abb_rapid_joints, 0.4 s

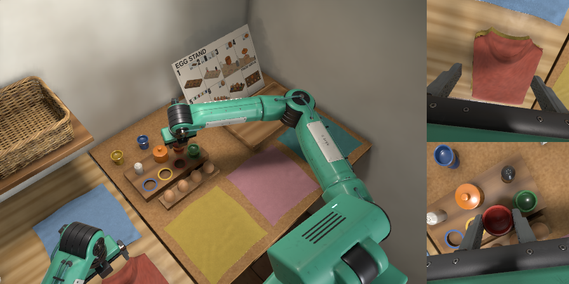R joints 96 30 -89 90 -103 91 -99, 693 -149 148, 30 -12 -95, -37 -93 0, 45. L joints 95 60 -80 121 100 -101 61, 477 281 169, -1 0 -100, 0 -100 0, 110. Torso joints 524. Base. Camera 90 266 1070, 44 -43 -79, -69 -72 1
T_ROB_R: MoveAbsJ [96.1,30.2,-89.4,89.7,-103.3,90.5,-99.5], vmax, fine, tool0;
T_ROB_R: g_MoveTo 45.0;
T_ROB_L: MoveAbsJ [95.1,60.4,-80.2,120.7,99.6,-101.2,61.4], vmax, fine, tool0;
T_ROB_L: g_MoveTo 110.0;
Set_torso [524.3];
Set_base [0.0,0.0,0.0];

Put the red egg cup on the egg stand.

T_ROB_R: MoveAbsJ [92.7,30.3,-91.0,91.6,-106.0,87.4,-98.4], vmax, fine, tool0;
T_ROB_R: g_MoveTo 38.3;
